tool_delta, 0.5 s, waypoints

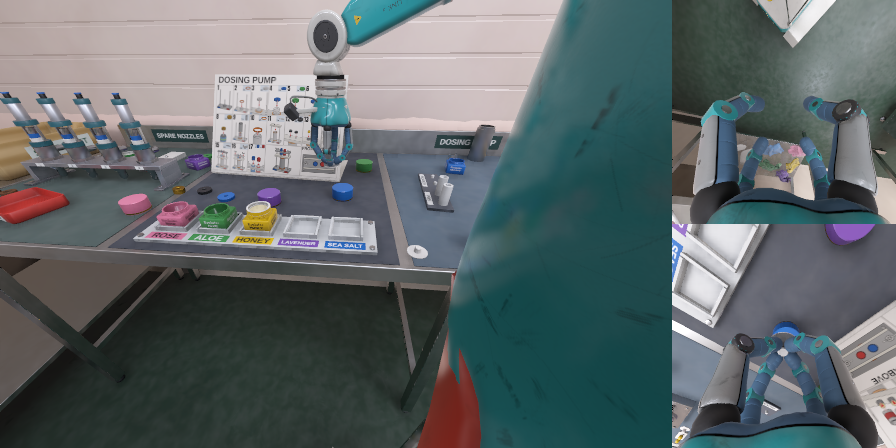R -10 169 505, 0 100 0, 19 0 98, 8, tips 0 -12 120, 10 0 120, 0 10 120, -11 0 120. L -336 141 -116, -1 100 0, 81 1 -59, 59, tips 0 36 123, 36 0 123, 0 -36 123, -36 0 123. Base. Head -54 34. Camera 277, 0 57 82, 100 0 0

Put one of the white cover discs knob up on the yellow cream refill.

R602370488500500500492t500503499i493501497m500493496r507501496 L500500500500500500501t500500500i500500500m500500500r500500500 B500500500
